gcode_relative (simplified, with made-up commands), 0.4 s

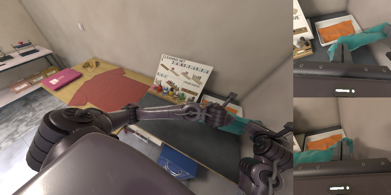R 608 -231 217, 92 -7 -39, -8 -100 0, 2. L 575 -78 216, 78 -24 -58, -29 -96 0, 2. Base. Head 38 48. Camera 117 48 643, 52 41 -75, 62 -79 0

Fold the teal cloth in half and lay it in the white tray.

T1 G91 G1 X64.0 Y11.3 Z25.6 A0.5 B3.1 C-3.7 S3.1
T2 G91 G1 X68.4 Y12.3 Z24.4 A0.0 B0.0 C0.0 S2.9
